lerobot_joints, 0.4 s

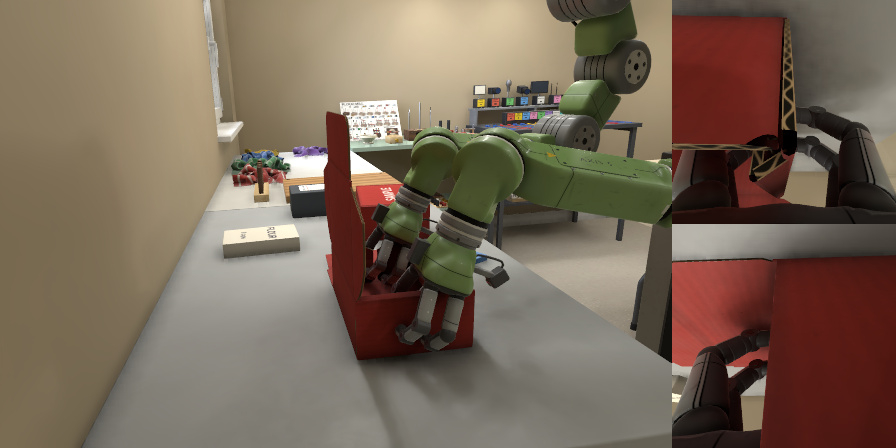R joints -16 -29 57 68 148 84 82, 517 -101 9, 46 0 -89, -1 100 0, 0, tips 19 -9 129, 18 5 129, -18 6 130, -18 -8 130. L joints -10 -26 51 76 22 -92 -52, 518 141 23, 42 1 -91, -1 100 1, 6, tips 18 8 128, 18 -14 128, -18 -13 128, -18 8 127. Torso joints 726. Base. Camera 666 674 346, -11 -96 -28, -99 12 -4
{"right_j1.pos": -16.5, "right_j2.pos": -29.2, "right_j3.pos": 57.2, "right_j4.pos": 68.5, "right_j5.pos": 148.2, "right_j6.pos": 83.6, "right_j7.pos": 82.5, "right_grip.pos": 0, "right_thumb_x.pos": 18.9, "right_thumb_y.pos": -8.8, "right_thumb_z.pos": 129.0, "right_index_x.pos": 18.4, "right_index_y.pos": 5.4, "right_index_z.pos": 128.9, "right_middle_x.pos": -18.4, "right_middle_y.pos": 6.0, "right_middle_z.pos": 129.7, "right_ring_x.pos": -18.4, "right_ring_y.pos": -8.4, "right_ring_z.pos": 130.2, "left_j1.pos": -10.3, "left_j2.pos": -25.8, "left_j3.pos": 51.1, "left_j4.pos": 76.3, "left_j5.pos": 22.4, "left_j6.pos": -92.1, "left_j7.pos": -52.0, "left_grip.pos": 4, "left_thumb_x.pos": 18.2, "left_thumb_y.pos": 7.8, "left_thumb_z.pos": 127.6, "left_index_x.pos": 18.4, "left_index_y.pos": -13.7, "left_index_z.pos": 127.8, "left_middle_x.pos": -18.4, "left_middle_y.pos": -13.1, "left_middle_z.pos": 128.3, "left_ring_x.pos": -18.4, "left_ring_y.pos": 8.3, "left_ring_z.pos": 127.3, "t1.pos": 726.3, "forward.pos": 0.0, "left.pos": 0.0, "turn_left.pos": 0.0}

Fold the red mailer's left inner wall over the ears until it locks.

{"right_j1.pos": -16.3, "right_j2.pos": -29.4, "right_j3.pos": 55.9, "right_j4.pos": 68.5, "right_j5.pos": 149.2, "right_j6.pos": 81.1, "right_j7.pos": 83.5, "right_grip.pos": 0, "right_thumb_x.pos": 18.0, "right_thumb_y.pos": 3.3, "right_thumb_z.pos": 121.1, "right_index_x.pos": 18.4, "right_index_y.pos": -12.9, "right_index_z.pos": 116.6, "right_middle_x.pos": -18.4, "right_middle_y.pos": -13.1, "right_middle_z.pos": 115.1, "right_ring_x.pos": -18.4, "right_ring_y.pos": 11.7, "right_ring_z.pos": 115.5, "left_j1.pos": -10.5, "left_j2.pos": -26.4, "left_j3.pos": 50.7, "left_j4.pos": 77.3, "left_j5.pos": 21.5, "left_j6.pos": -90.5, "left_j7.pos": -52.4, "left_grip.pos": 0, "left_thumb_x.pos": 18.3, "left_thumb_y.pos": -0.7, "left_thumb_z.pos": 122.9, "left_index_x.pos": 18.4, "left_index_y.pos": -2.0, "left_index_z.pos": 121.1, "left_middle_x.pos": -18.4, "left_middle_y.pos": 1.5, "left_middle_z.pos": 119.4, "left_ring_x.pos": -18.4, "left_ring_y.pos": -7.3, "left_ring_z.pos": 118.5, "t1.pos": 725.7, "forward.pos": 0.0, "left.pos": -0.1, "turn_left.pos": 0.0}
